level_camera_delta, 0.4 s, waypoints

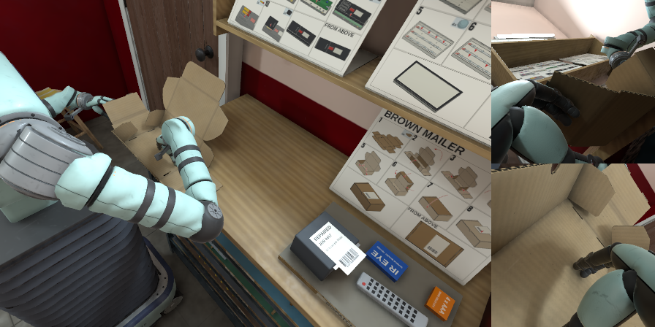R -219 673 662, 4 100 7, -67 -2 74, 81, tips 13 -9 103, 18 89 104, 3 90 105. L -446 646 837, 81 55 -23, -52 84 16, 48, tips 13 -9 105, 18 -69 105, 3 -69 105. Base. Camera 1536, 5 72 69, 100 -7 0

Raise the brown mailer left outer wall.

R500508499499500500490t503503501i500500500m501495502 L544445475511528528501t500500500i500499501m500500500 B500500500
